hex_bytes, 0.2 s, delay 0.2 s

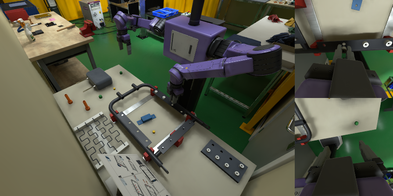R -174 497 965, 0 100 0, -66 0 75, 94. L 148 634 578, 0 100 0, -46 1 89, 17. Base. Camera 750, -1 73 69, 100 2 0

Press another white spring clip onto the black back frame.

8008008008008008000008088038997F07DC804FFF800800800
